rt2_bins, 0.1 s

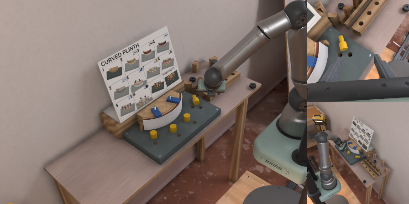R 386 171 1022, 40 -45 -80, -77 -63 -3, 68. Base. Camera -337 1166 1958, 58 -52 -63, -71 -70 -7

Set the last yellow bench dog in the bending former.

0 129 133 127 125 125 135 98 128 128 128
